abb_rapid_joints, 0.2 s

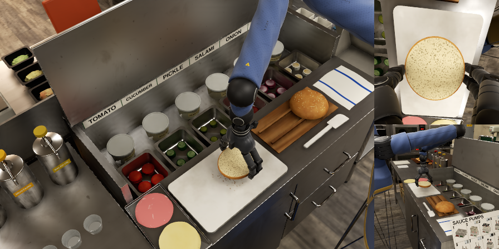R joints 103 27 -117 123 -67 -1 29, 592 -78 183, -1 -1 -100, -90 44 0, 131, tips 0 -83 177, 15 69 178, -15 71 178. Torso joints 787. Base. Camera 379 702 1369, 30 -57 -77, -92 -39 -7
MoveAbsJ [103.2,27.2,-116.6,123.2,-67.4,-0.8,29.1], vmax, fine, tool0;
g_MoveTo 130.6;
Set_thumb [0.0,-82.9,176.6];
Set_index [15.2,69.4,178.2];
Set_middle [-15.2,70.8,178.1];
Set_torso [787.3];
Set_base [0.0,0.0,0.0];

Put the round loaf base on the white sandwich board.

MoveAbsJ [102.0,23.8,-115.9,119.9,-66.9,-0.8,29.6], vmax, fine, tool0;
g_MoveTo 115.2;
Set_thumb [0.0,-74.7,178.6];
Set_index [15.2,62.5,179.1];
Set_middle [-15.2,62.7,179.1];
Set_base [0.1,0.2,0.0];
